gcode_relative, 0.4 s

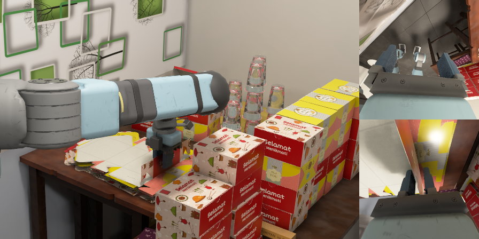R 651 -590 69, 0 -1 -100, -70 -71 1, 22. L 655 -70 244, 0 0 -100, 0 -100 0, 94. Camera -931 -322 873, 91 -18 -38, -17 -98 5

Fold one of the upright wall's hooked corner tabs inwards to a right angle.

T1 G91 G1 X-50.7 Y51.0 Z6.2 A0.2 B-0.4 C0.0 S19.2
T2 G91 G1 X0.0 Y0.1 Z0.0
